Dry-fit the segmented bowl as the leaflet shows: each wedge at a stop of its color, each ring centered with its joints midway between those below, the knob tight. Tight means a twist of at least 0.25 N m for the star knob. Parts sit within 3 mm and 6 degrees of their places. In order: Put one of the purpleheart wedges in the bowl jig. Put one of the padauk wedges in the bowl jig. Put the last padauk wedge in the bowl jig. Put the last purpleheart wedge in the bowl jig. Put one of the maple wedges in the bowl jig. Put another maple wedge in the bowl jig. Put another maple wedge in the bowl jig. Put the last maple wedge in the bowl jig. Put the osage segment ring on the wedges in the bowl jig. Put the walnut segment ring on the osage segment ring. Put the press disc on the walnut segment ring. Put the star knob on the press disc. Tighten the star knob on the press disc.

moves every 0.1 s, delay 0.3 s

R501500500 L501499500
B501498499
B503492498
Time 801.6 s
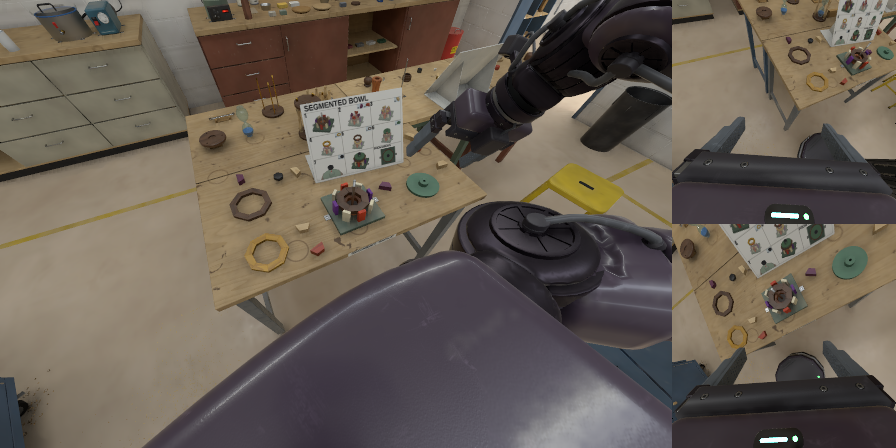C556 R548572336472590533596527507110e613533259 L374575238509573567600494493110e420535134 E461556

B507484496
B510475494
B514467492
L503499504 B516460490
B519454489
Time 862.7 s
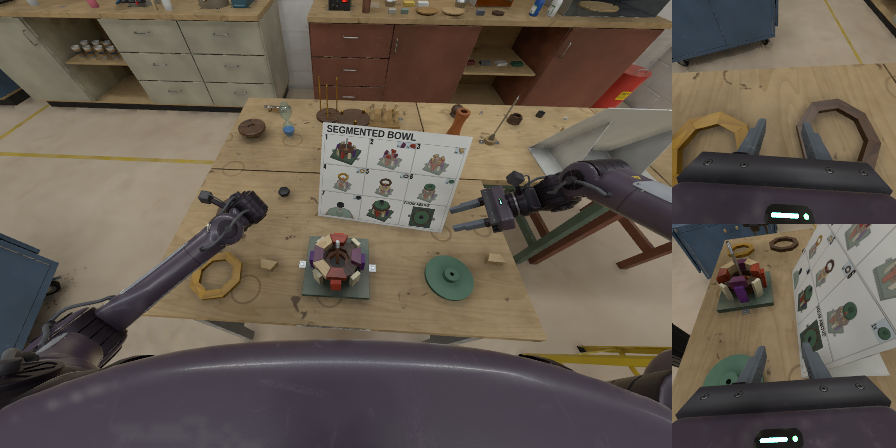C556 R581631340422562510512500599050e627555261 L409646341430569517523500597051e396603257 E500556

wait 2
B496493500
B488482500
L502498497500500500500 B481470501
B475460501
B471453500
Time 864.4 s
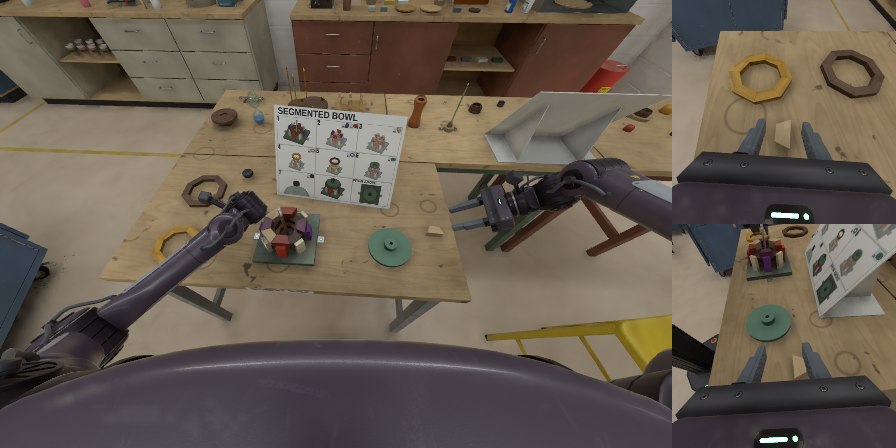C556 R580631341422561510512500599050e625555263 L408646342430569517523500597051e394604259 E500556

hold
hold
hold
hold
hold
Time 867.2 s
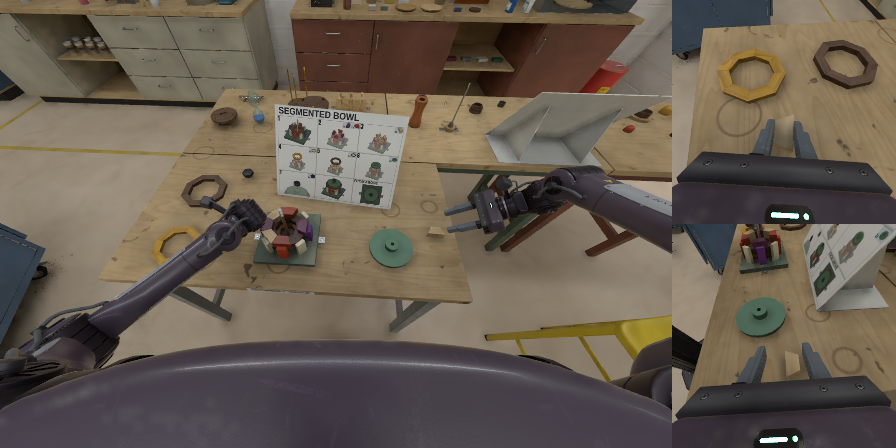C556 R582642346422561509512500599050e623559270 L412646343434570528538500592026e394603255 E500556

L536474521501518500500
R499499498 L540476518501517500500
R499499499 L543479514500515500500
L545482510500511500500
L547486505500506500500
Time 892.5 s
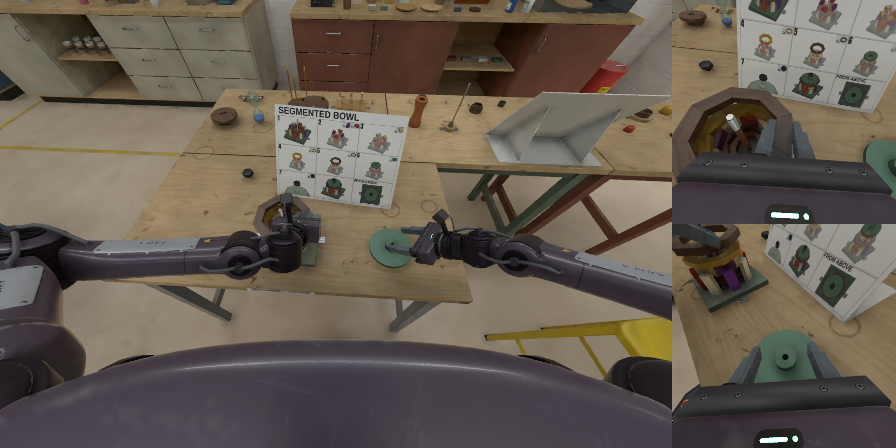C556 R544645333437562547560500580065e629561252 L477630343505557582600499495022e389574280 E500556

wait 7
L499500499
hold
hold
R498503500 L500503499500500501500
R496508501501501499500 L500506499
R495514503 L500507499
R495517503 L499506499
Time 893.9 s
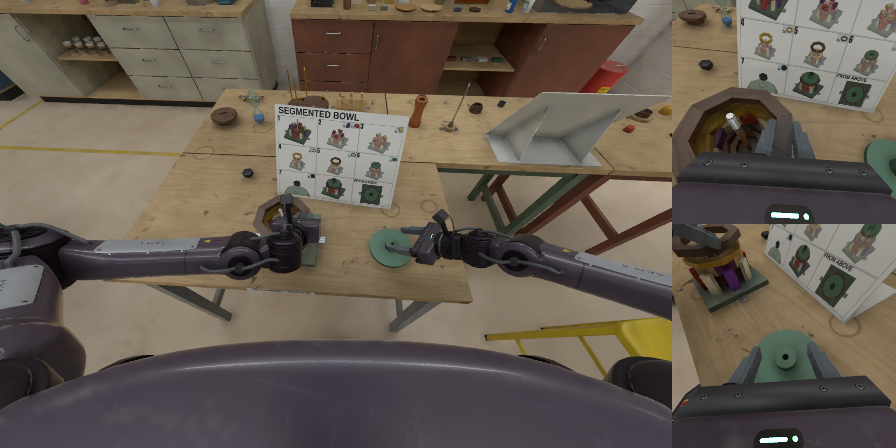C556 R544646333437562547560500580065e629561252 L477631343504557582600500495022e390575281 E500556

R496516502 L499504499
R498512501500500500460 L500503498500499500510
R499508499500500500460
R499505498500500500460 L499501498
hold
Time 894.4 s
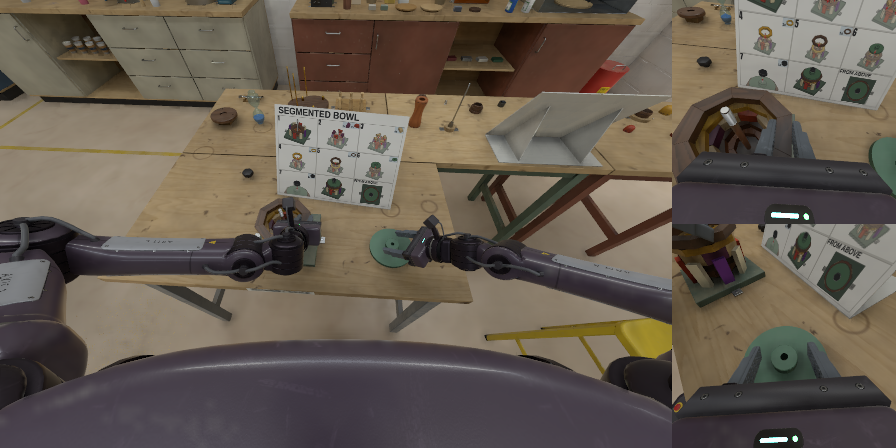C556 R542654335437562548560500580065e627566256 L478634343504558582600500495022e391574283 E500556

R500500499500500500460
R500499500500500500460 L499500499
R500499500500500500490
R499499499500500500490
R499499499500500500490
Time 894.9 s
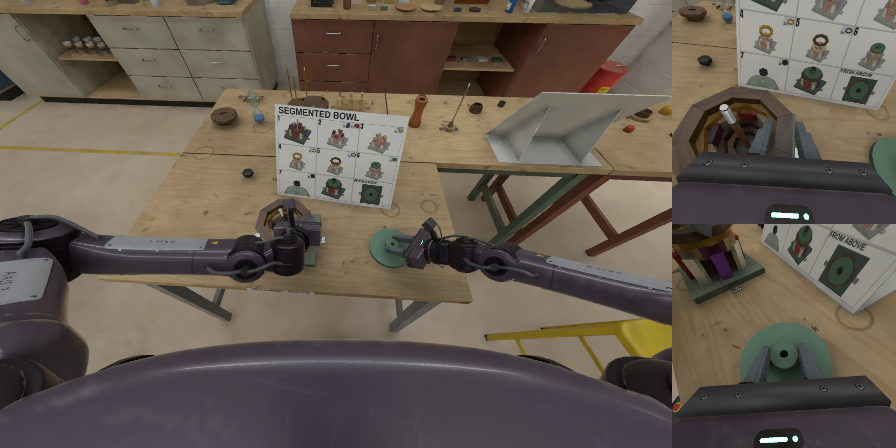C556 R542655335437562548560500580039e627567257 L477634343503558582600500496032e392573283 E500556

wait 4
R499495499 L499495499
R496491499 L499490499
R486484500 L498483503
R474478501 L496477510
R465475502e494501516 L488477524
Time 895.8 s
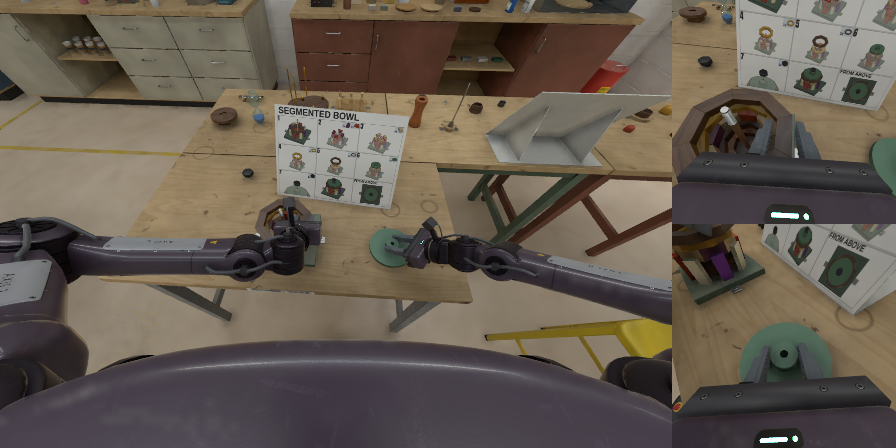C556 R541654335437562547560500580039e627566257 L477632344503558582600500496032e390574282 E500556

R459475503 L479480536501500500538
R457475503 L472486542
R457474503500499500500 L468492542e497502493
R457472503500498500500 L465497540
R458470502501498500500 L463502538
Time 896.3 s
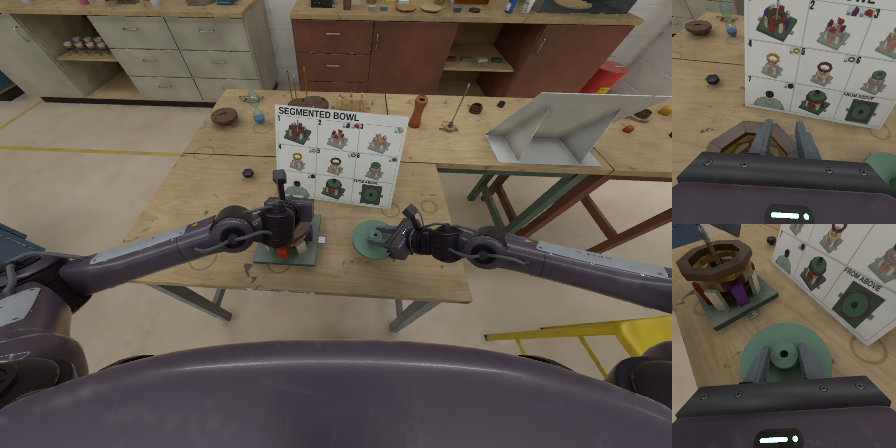C556 R522641336437562548560500580039e624567265 L469623358503557582600501495037e388584272 E500556

R459470502501498500500 L462505537
R460469502500498500500 L462508536
R463470503500498500500e478496531 L462510535
R466472503e477493530 L462511534
R471476502500499500500 L462513533
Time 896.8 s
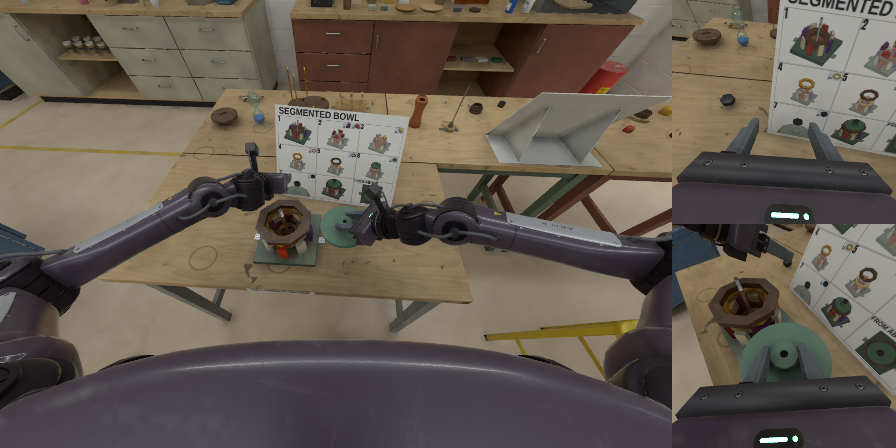C556 R500626338436562545557499582039e615569280 L449625380503557582600500496070e386581270 E500556

R475479501500498501500 L463515533501501500500
R479485501 L464516533
R483490502 L464517532501500500500
R490496501 L466518530
R496501500 L470519527
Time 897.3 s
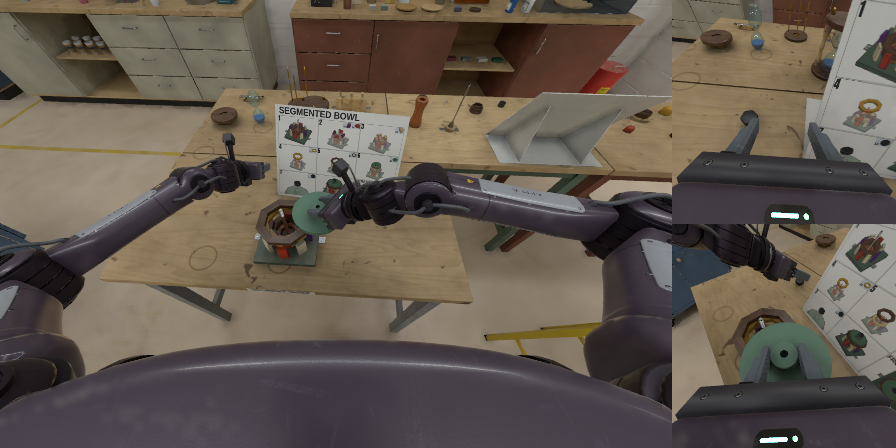C556 R484614339434561544555500583039e604567292 L428633399504557582600500495070e389581274 E500556

L477519521501500500500
R501500499 L485517515
L492513507
L498507502
L501503499
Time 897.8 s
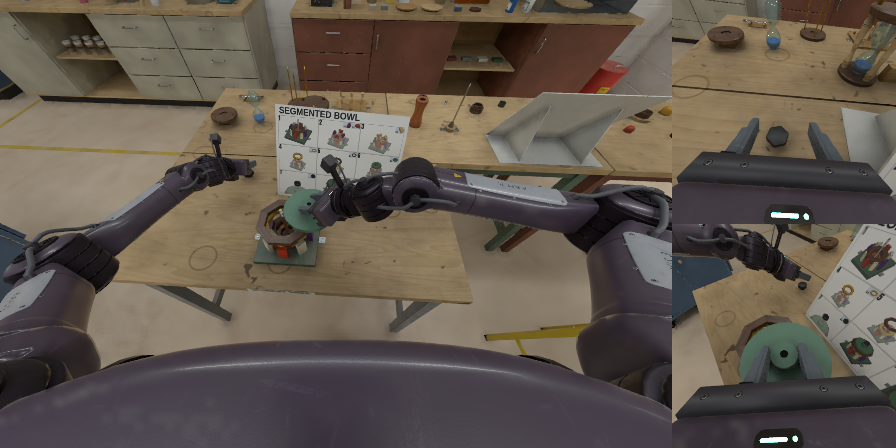C556 R481614340434561544555500583039e601567294 L412644413505556583600500495070e397584282 E500556

L501501498
hold
hold
hold
hold
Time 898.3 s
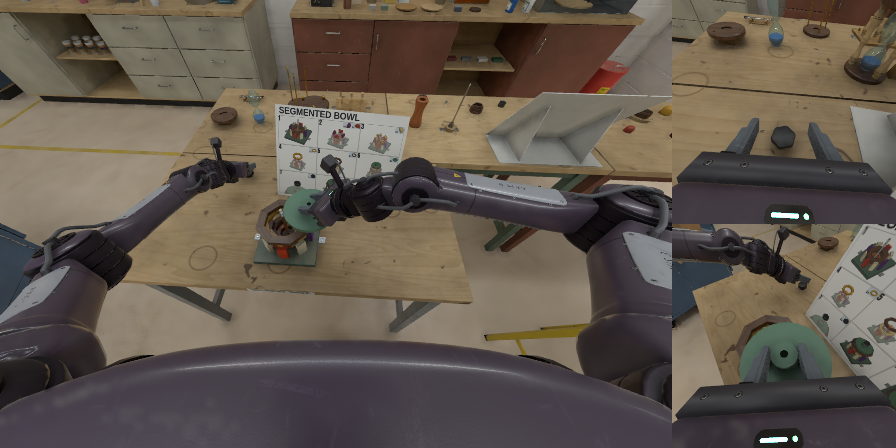C556 R481614340434561544555500583039e601567294 L412647414504556583600500495070e399584283 E500556

hold
R502499499 L502497499
R503499499 L503497499
hold
hold
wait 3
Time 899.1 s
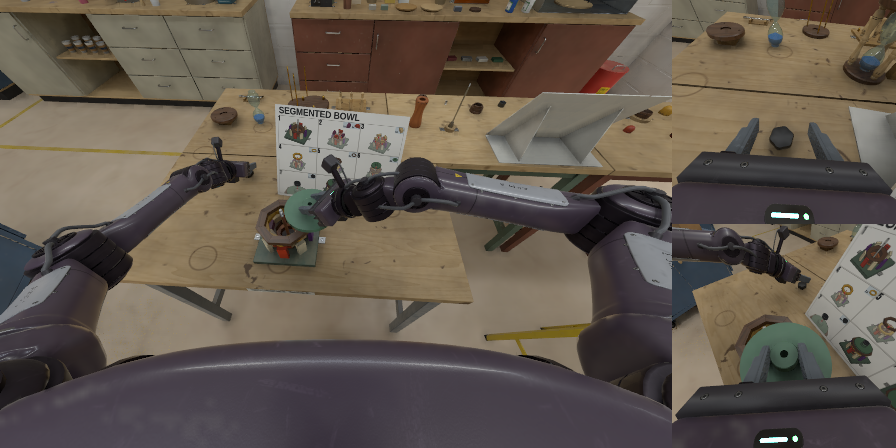C556 R481614340434561544555500583039e602567293 L412646414504556583600500495070e399584283 E500556

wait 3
R495499499 L501502500
R489499500 L501508502500499500500
R479498502 L501514504
R472498503 L501517505500499500500
R469498503 L501516503
R471499502 L501512500500499500460
R477499501500499500500 L501507498500499500460
R483501500 L501504498500500500460
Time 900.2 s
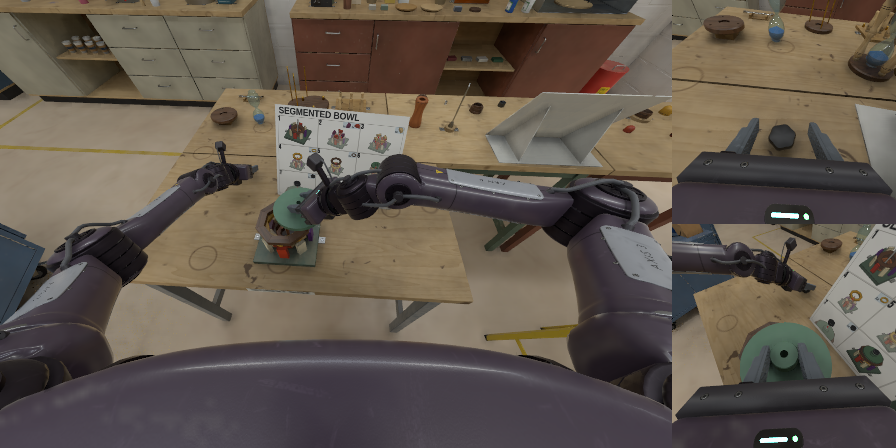C556 R471614341434562543555500584039e590568300 L412654416504556583600500496070e406587287 E500556

R491502499 L502501498500500501460
R497504499 L501499499500500501460
R500503499 L501498498500500500460
R501502499 L501498498500500500490
R501503499 L501498498500500500490
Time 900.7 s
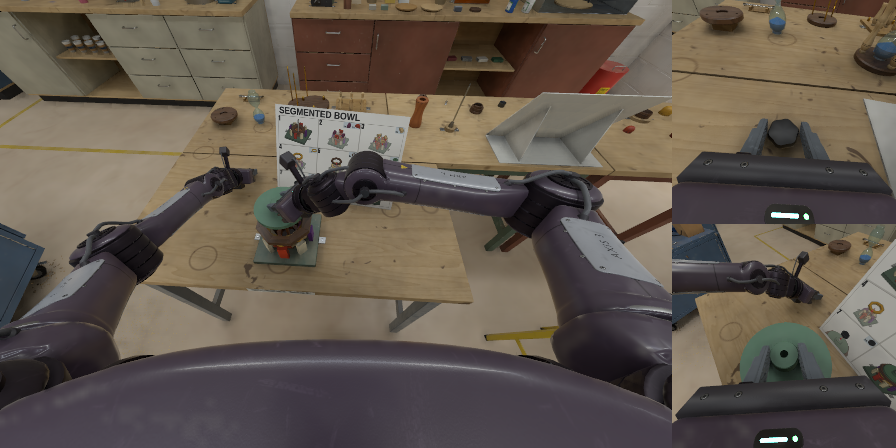C556 R460615342434562543554500584039e583570303 L413657416503556583600500497042e409588288 E500556

R501505499 L501498498501500500490
R501506499
R501508499 L501498498500500500500
R501511499
R501513498
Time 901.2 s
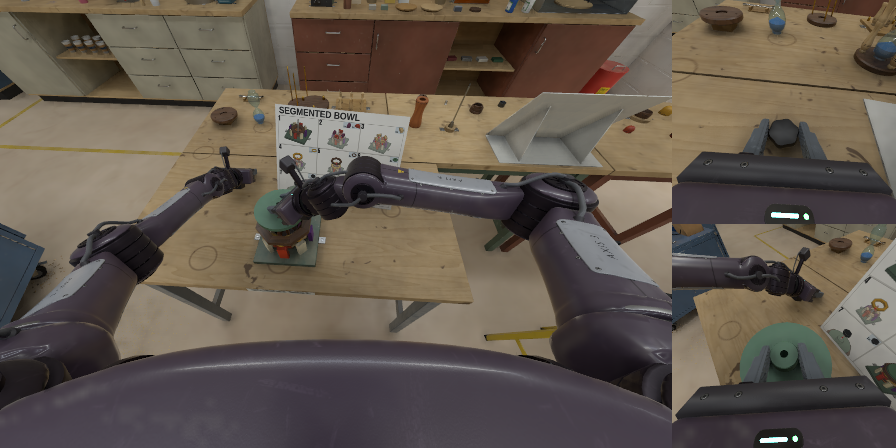C556 R460618342434562543554500584039e582571303 L412657416503556583600500497042e409588288 E500556

R501515498
R502515499500500500510
R502512499
R501507499
hold
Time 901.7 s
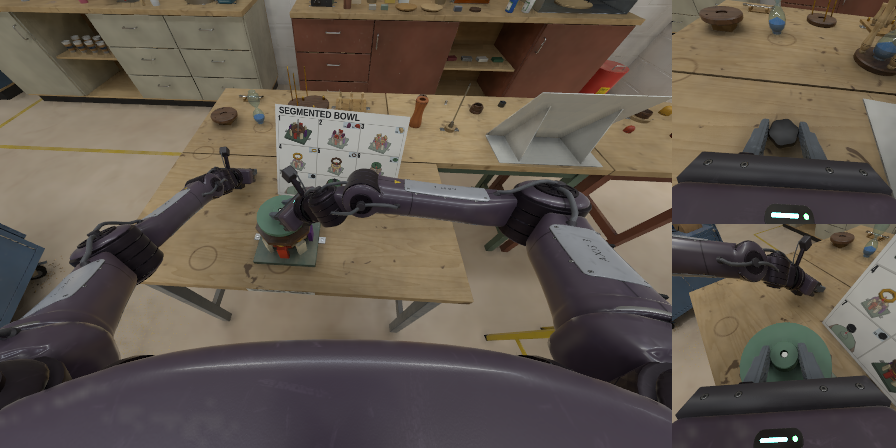C556 R460625342434562543554500584039e582574302 L412657416503556583600500496042e409588288 E500556

R501500498
hold
hold
hold
R501495499 L502494498
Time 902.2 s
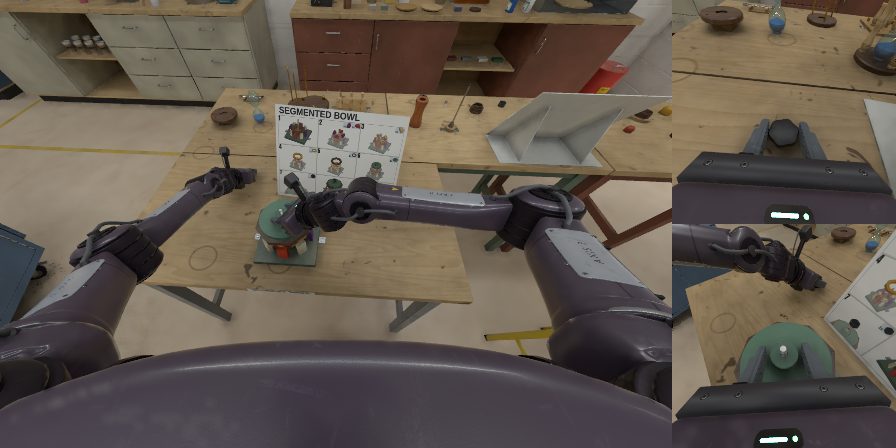C556 R460628342434562543554500584049e582575301 L412657416503556583600500496042e409588288 E500556

R501491499 L504490496500502500500
R502483499 L510486489500506500500
R506479499 L518483481500511500500
R524481499 L521481474500515500500
R543487500500500500511 L522481468500518500500
R552495502 L522480464500518500500
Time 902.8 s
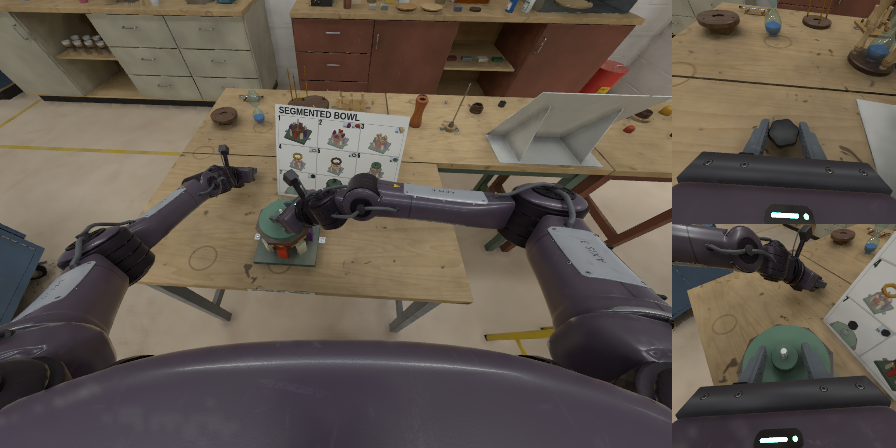C557 R461623342434562543554500584049e583573302 L416653414508556582600500490042e401586284 E500556

R553501503e540489477 L521480463500518500500
R552504503501503500500e537492474 L519481463500519500500
R551506504501506500500 L518481463500519500500
R551508504501507501500 L517480462500518500500
R552508504501507502500 L517479462500518499500
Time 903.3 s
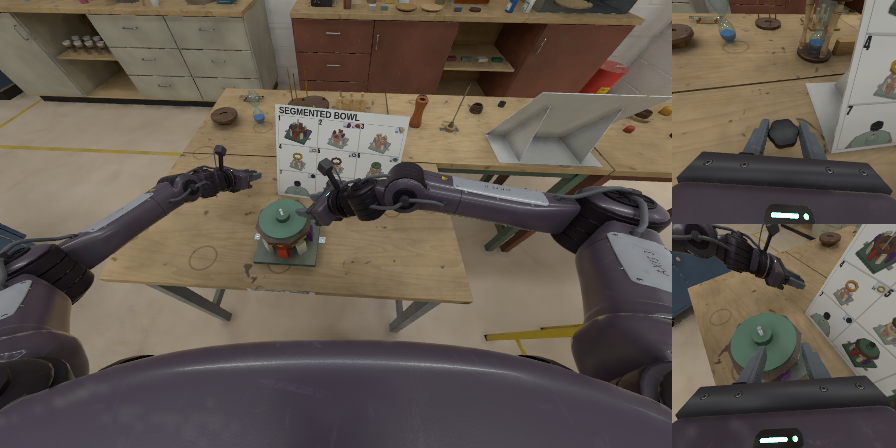C556 R485619344434562543555500584060e605567291 L426643396533556576591500459042e386579272 E500556

R552508503501508502500 L518478463500519499500
R552508502501508501500 L518478463500519500500
R553508502501508501500 L517478463500519500500
R551507501501507501500 L516478463500518500500
R548506500501507501500 L516478463500518500500
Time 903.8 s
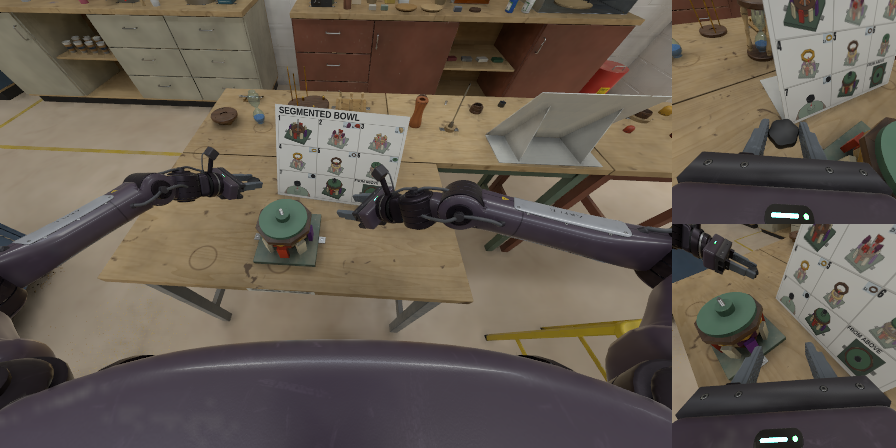C556 R513624347440560553566500575060e621565271 L436632377557556560572500431042e378570263 E500556

R544505499501507501500 L517478463500519500500
R537503499501506500500 L516479465499518500500
R529502499500504500500 L514481469500516500500
R520501499500503500500 L513484472500514499500
R512501499 L511488476500512499500
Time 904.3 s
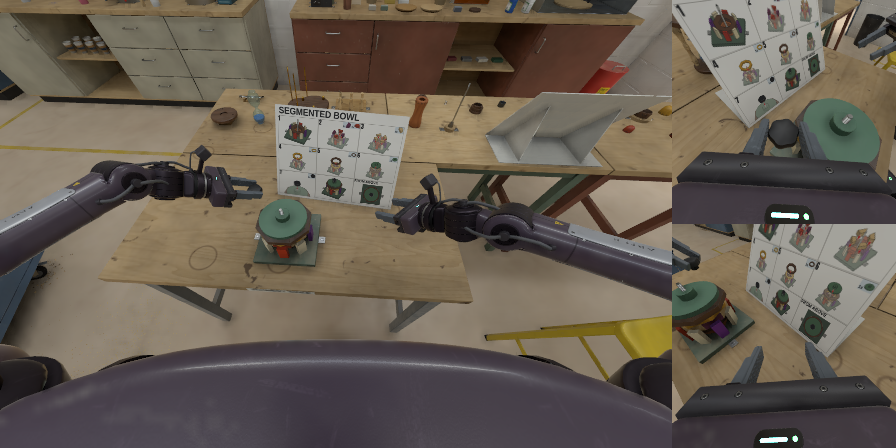C556 R539627347447558562576500565060e629560255 L444621357573557538545501411042e374563257 E500556

R506500499 L510492480500509500500
L508496484500507500500
L506500489500505500500
L503502494500503500500
L502501497
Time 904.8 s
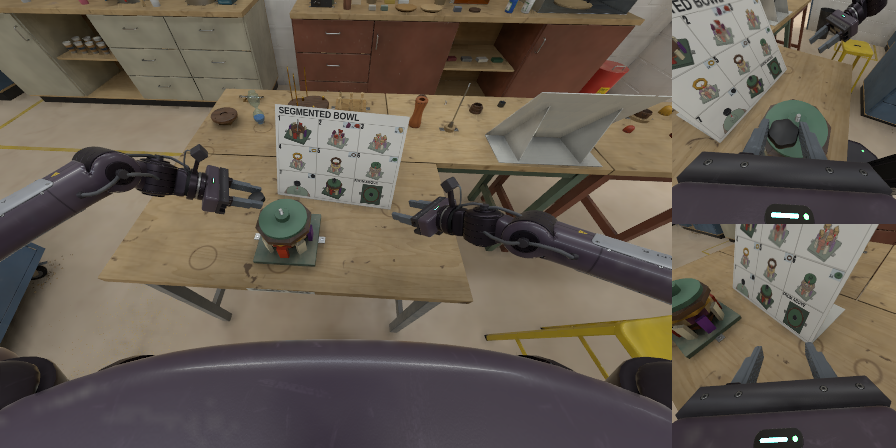C556 R547628348449558564578500563060e630558251 L451614344580556521525501403042e373561256 E500556

hold
L500500499
hold
hold
hold
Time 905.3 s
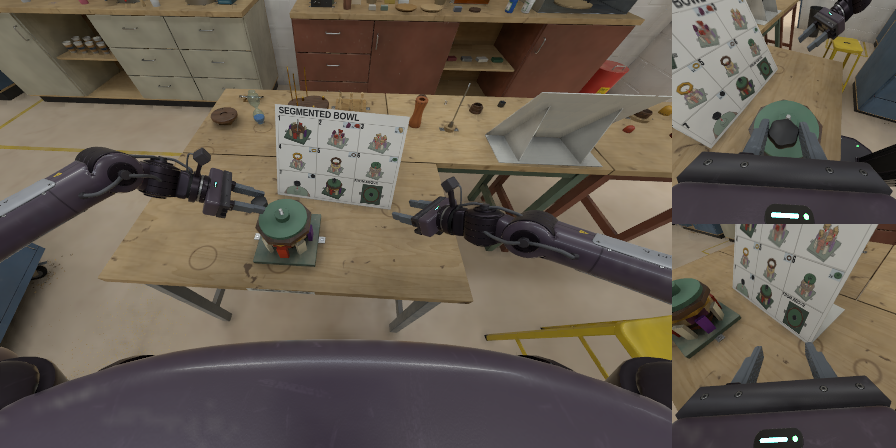C556 R547628348449558564578500563060e630558251 L452615342581556518521500402042e373561257 E500556

hold
hold
hold
hold
hold
R499500499 L499500499
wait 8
L503499499
L508499499
L514499499
L518499499
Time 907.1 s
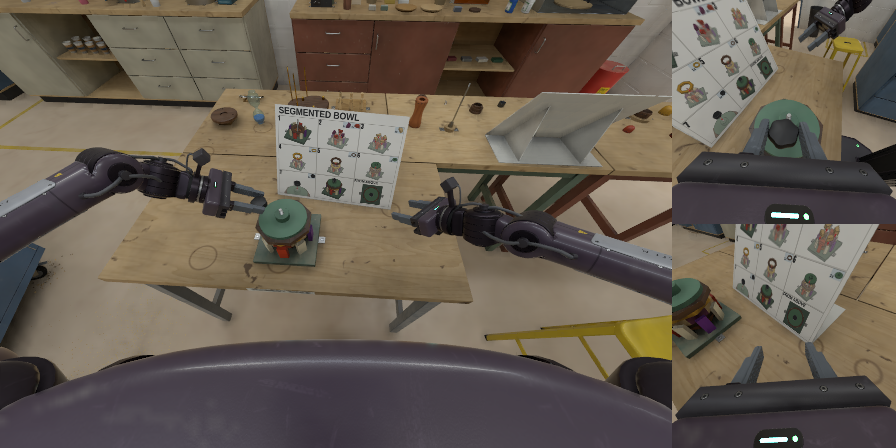C556 R546628348449558564578500563060e630559251 L452615342581556518521500402042e373562257 E500556

L519500499
L518500499
L514501499500501500500
L510502499
L506503499
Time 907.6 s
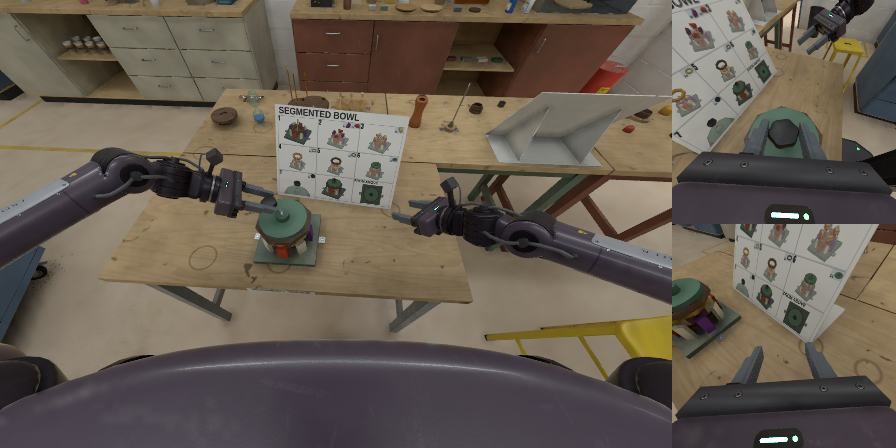C556 R546628348449558564578500563060e630559251 L460616342581556518521500402042e375564260 E500556

L502504499
L500503499
L500502499
L500502499
L500504499
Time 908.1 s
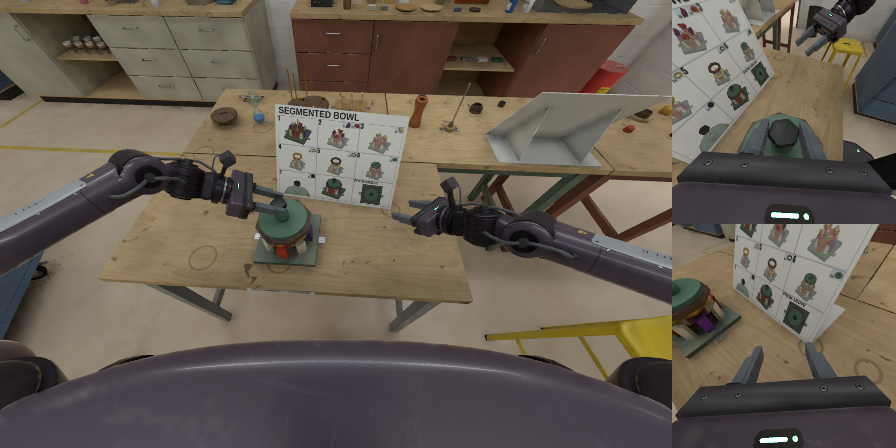C556 R546628348449558564578500563060e630559251 L464617342581556517520500402042e376565262 E500556

L500505499
L500506498
L500506499
L500504499
L500501499500500500500
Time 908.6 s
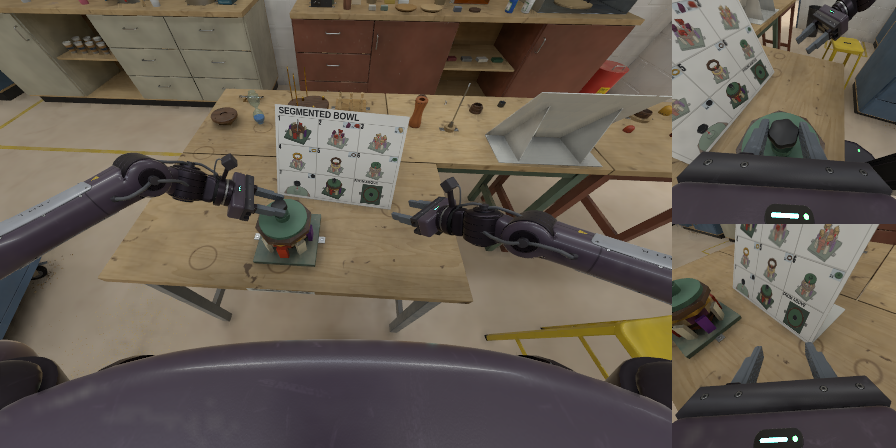C556 R546628348449558564578500563060e630559251 L464620343581556517520500402042e376566262 E500556

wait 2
L500500499500500500516
hold
L500499499
hold
L500499499
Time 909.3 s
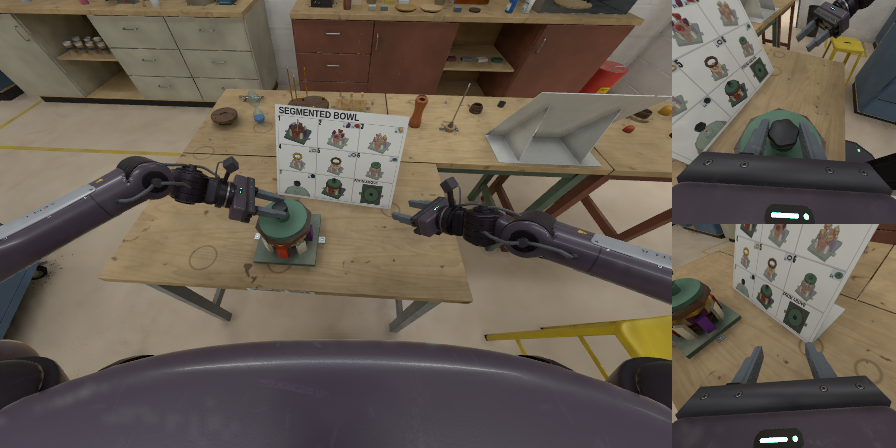C556 R546628348449558564578500563060e630559252 L464621342581556516520500402042e376566262 E500556

hold
hold
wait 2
Le500495502
Le500491505
Le500489505
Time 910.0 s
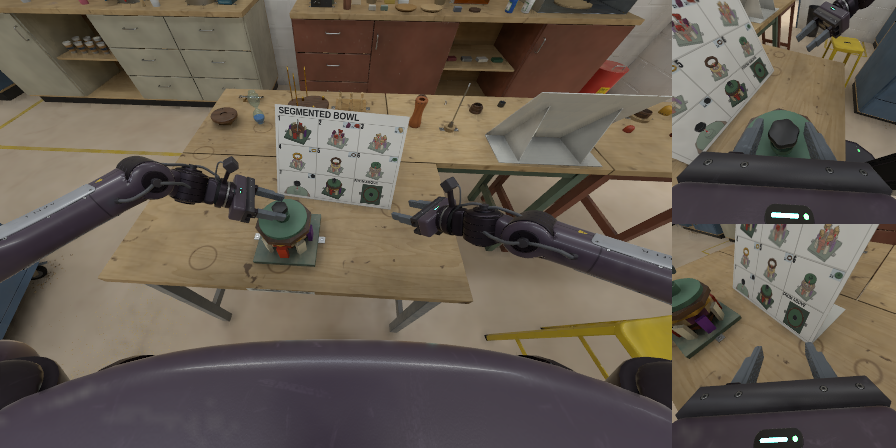C556 R546628348449558564578500563060e630559251 L464621342581556517520500402058e376566262 E500556

Le500488505
Le500488505
Le500487504
Le500487506
Le501487504
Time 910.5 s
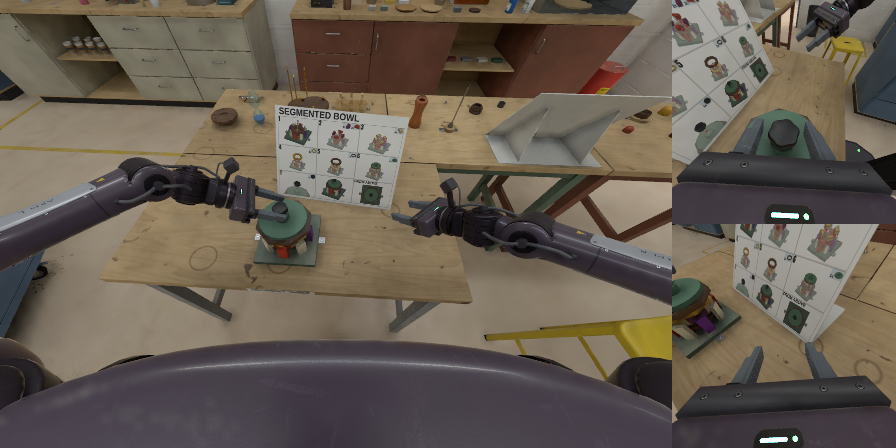C556 R546629348449558564578500563060e630559252 L464622342581556516520500402058e375561263 E500556

Le501487506
Le502488505
Le502487506
Le502488506
hold
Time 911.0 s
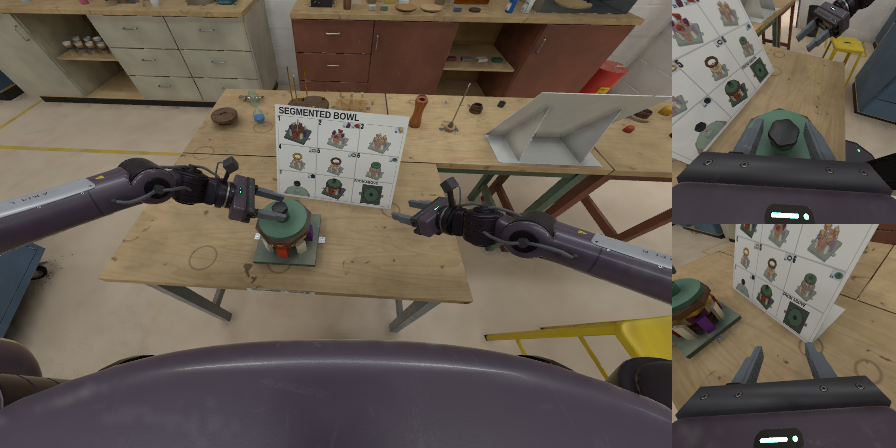C556 R546628348449558564578500563060e630559251 L464621342581556517520500402058e375553265 E500556

hold
L500500499499500504500
L499500499499500509500
L500499499498500514500e506486512
L499500499497499517500
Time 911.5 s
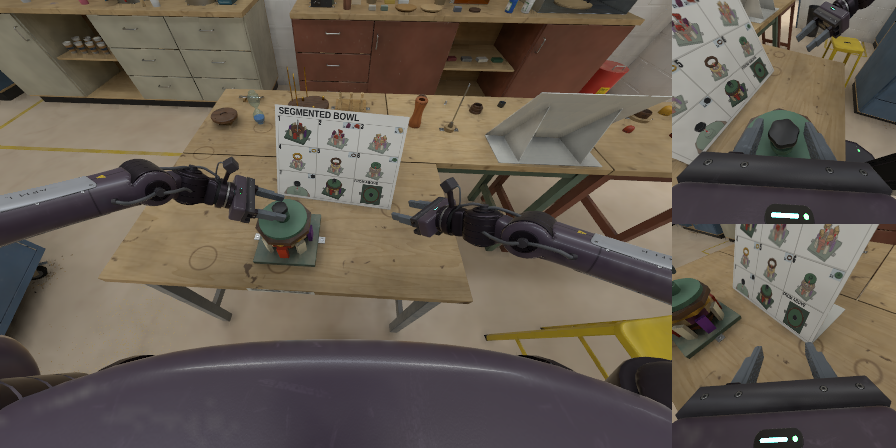C556 R546628348449558564578500563060e630559251 L464621342580558516520499402058e376549266 E500556

L499500499496500519500
L499501498496500519500
L498501499497500518500
L498501499496500518500
L498500499496500519500
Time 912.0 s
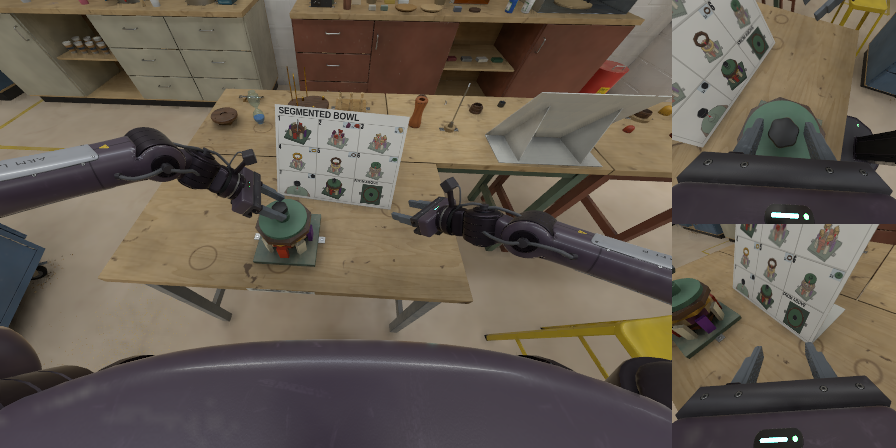C556 R546628348449558564578500563060e630559251 L464621342558581512521500402058e381541274 E500556

L498500498497500519500
L498501498497500518500e530479524
L497501498496500518500
L497501498496500518500
L498501499497500517500
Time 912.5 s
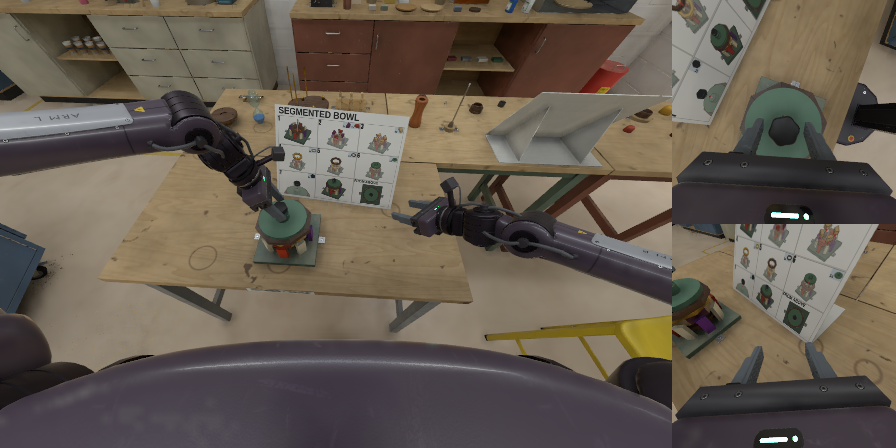C556 R546628347449558564578500563060e630559251 L462622342527596506521500402058e393531287 E500556

L498500499498500512500
L498499498499500508500
L498500498499500504500
hold
hold
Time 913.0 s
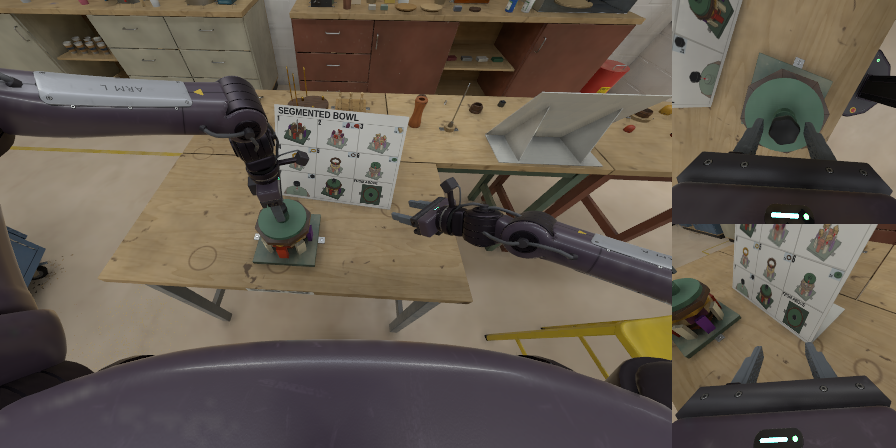C556 R546628347449558564578500563060e629559251 L461623342501600501521500402058e408525296 E500556

L499499499
hold
hold
hold
L498500499
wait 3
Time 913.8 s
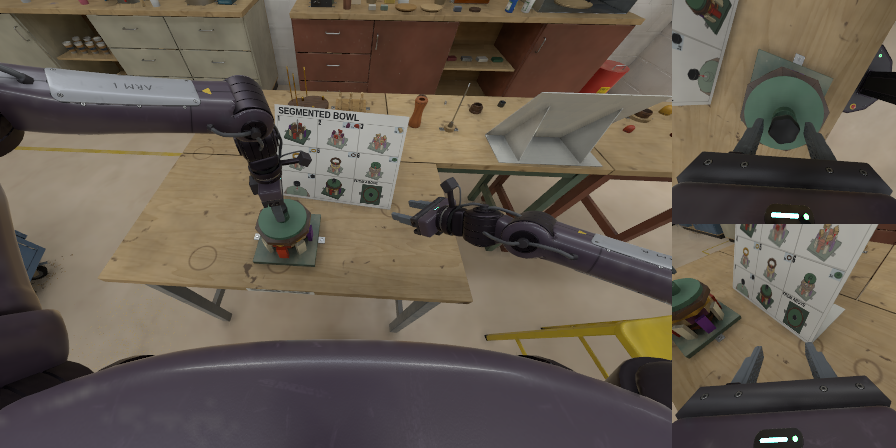C556 R546628347449558564578500563060e629559251 L461623342500600500521500402058e409525296 E500556

L500500498500489500496
L500500498500475500500
L499499499500461500500
L499499499500451500500
L499499499500447500500
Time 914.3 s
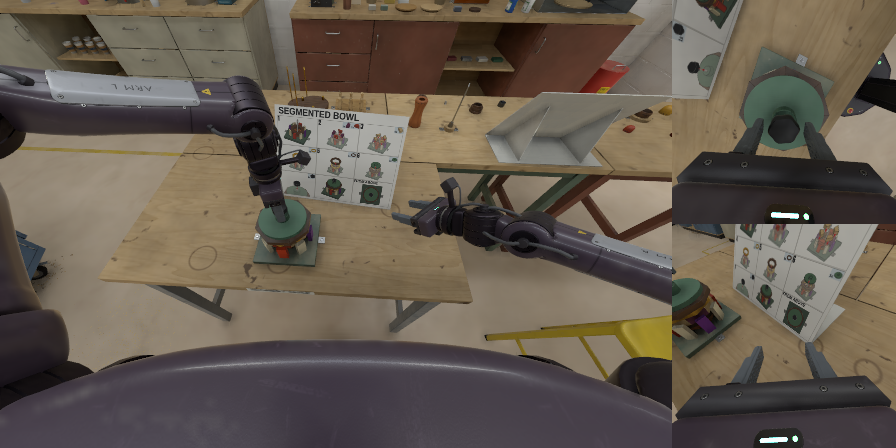C556 R546628347449558564578500563060e629559251 L461623342500600500538500408058e408527296 E500556

L499500499501446500500e502503502
L499500499500446500500e503498501
L500499499500446500500e502500501
L500499499500446500500e502500501
L499500498500446500500
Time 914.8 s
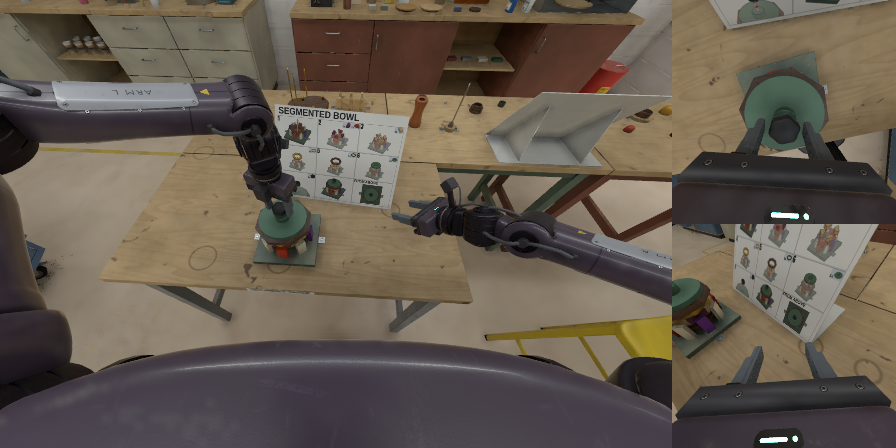C556 R546628347449558564578500563060e630559251 L461623342500600500598500481054e407530297 E500556

L499499498500446500500e502499501
L499500499500446500500e503497501
L499499499500446500500
L499500499500446500500e501501501
L499499499500445500500
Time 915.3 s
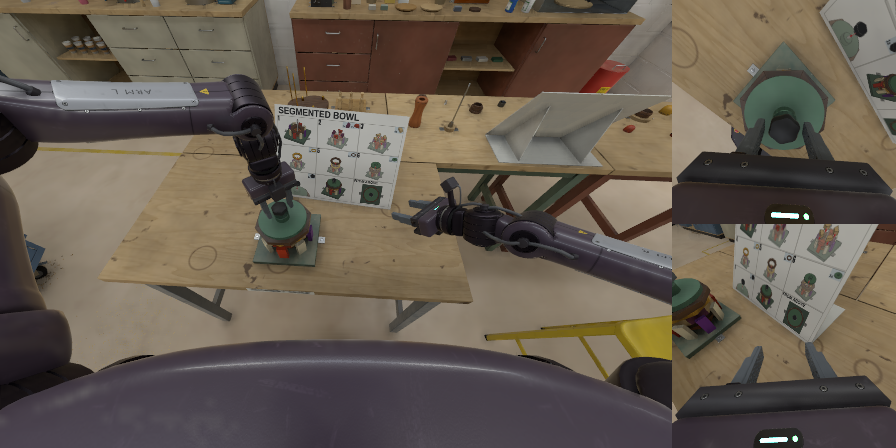C556 R546628347449558564578500563060e630559251 L461623342500600500567500574054e407529297 E500556

L499499499500446500500e503497501
L499500498500446500500
L500499499500446500500e503499501
L499500499500445500500e503498501
L499499499500446500500
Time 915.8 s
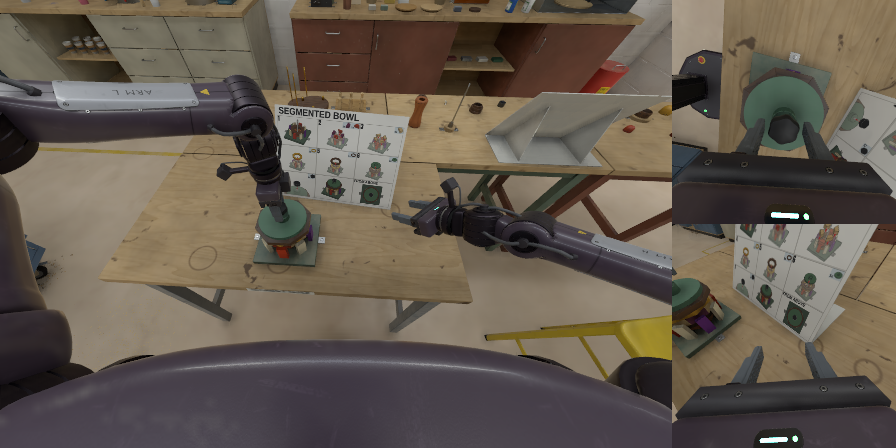C556 R546628347449558564578500563060e629559251 L461623342500600500470500595054e407530297 E500556

L499499498500446500500e501501501
L499500499500447500479e502499501
L500499499501457500500
L499500498500470500500
L499499499500484500500
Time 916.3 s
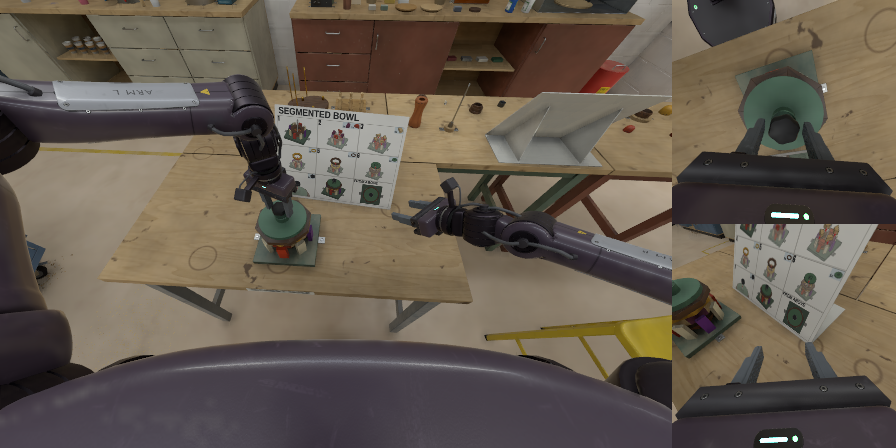C556 R546628347449558564578500563060e629559251 L461623342499600500403499523054e407530297 E500556

L499499499500496499500
L499499499500510499500
L499499499500523500500e504494500
L499499499500537500500
L499499499500547500500
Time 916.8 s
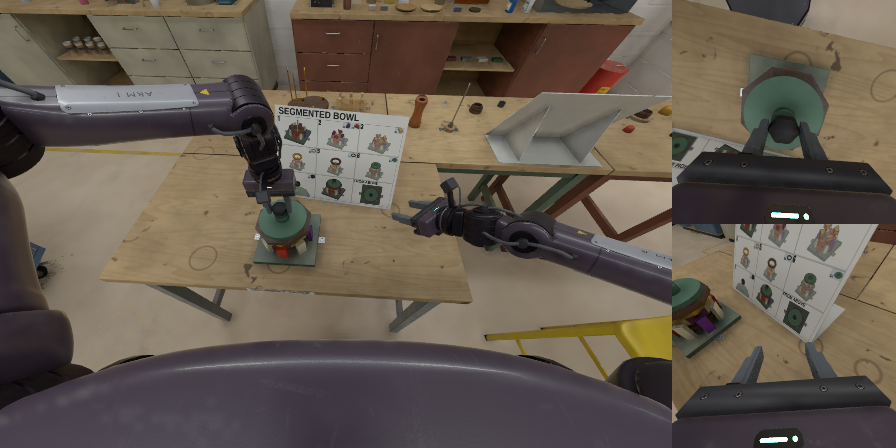C556 R546628347449558564578500563060e629559251 L461623342500600500400500501043e406532297 E500556

L499499499500551500500e506490500
L500499499500551500500
L500499499500551500500
L500499499500552500500e508489500
L500499499500552500500
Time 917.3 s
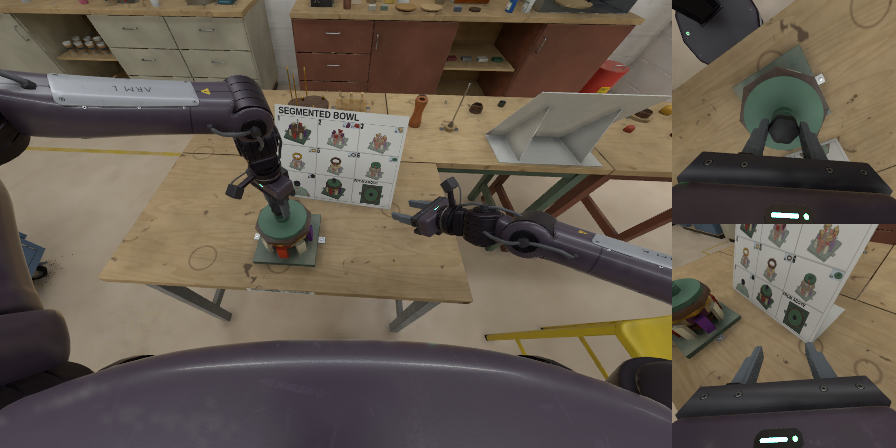C556 R546628347449558564578500563060e630559251 L461623342500600500435500576043e408526296 E500556

L500499499500552500500
L500499499500552500500e503498501
L500499499500552500500e501503502
L500499499500551500500
L500499499500551500500e503500501
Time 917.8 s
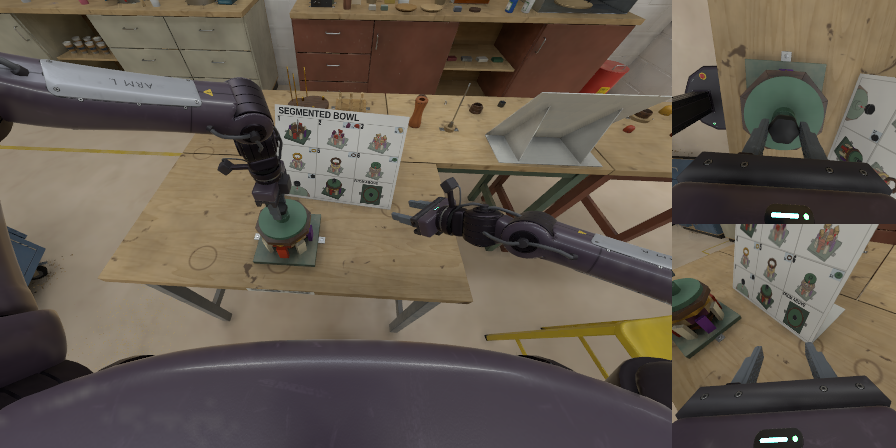C556 R546628347449558564578500563060e629559251 L461623342500600500528500596043e411522296 E500556

L500499499500552500500e501503502
L499499499500552500500
L499499499500552500500e502502502
L499499498500551501500
L499499499500551500500e502502502
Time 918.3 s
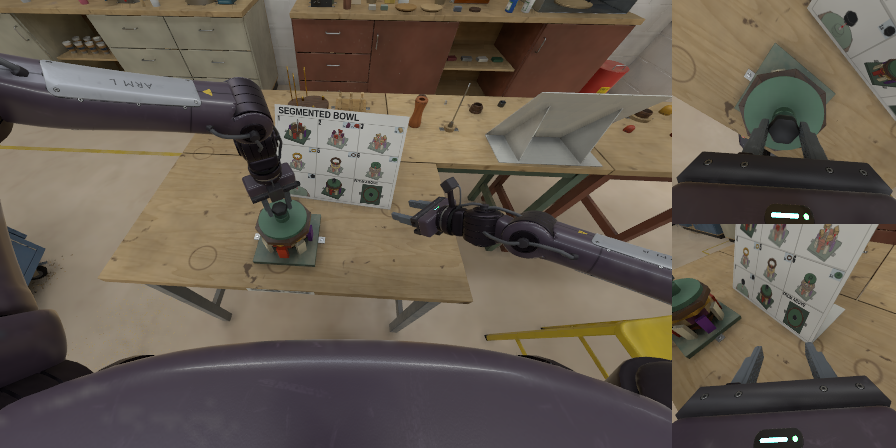C556 R546628347449558564578500563060e630559251 L461623342500600500595500530043e411522296 E500556

L499499499500552500500
L499499499500552500500e501503502
L499499499500552500500
L499499499501552500500e502501501
L499499499501552500500e502501501
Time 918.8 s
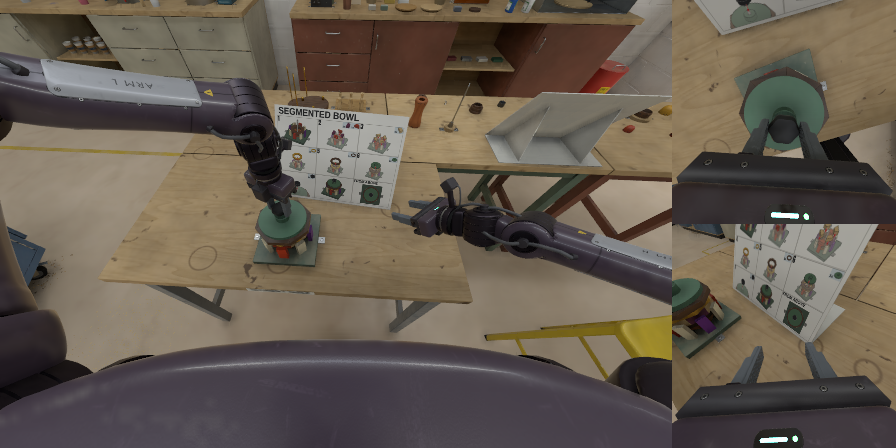C556 R546628347449558564578500563060e629559251 L461623342500600500578500437043e410522296 E500556

L499499499500551500500e501503502
L499499499500551500500
L499499499501552500500
L499499499501550500500
L499499499500541500500
